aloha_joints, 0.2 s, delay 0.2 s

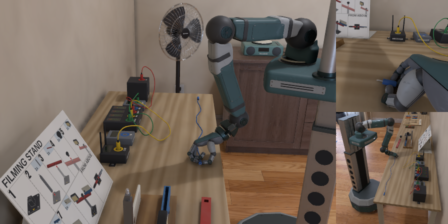R joints -47 79 124 -75 53, 316 325 -3, -8 62 -78, 99 12 0, 5, tips 18 31 106, 18 60 107, 7 43 73. Torso joints 737. Base. Camera -105 1453 698, 41 -83 -38, -90 -44 1
[-0.816, 1.375, 2.172, -1.306, 0.932, 0.05, 0.018, 0.031, 0.106, 0.018, 0.060, 0.107, 0.007, 0.043, 0.073, 0.737, 0.000, 0.000, 0.000]

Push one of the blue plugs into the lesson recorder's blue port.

[-0.817, 1.378, 2.169, -1.306, 0.934, 0.02, 0.018, 0.033, 0.106, 0.018, 0.057, 0.107, 0.007, 0.043, 0.074, 0.737, 0.000, 0.000, 0.000]
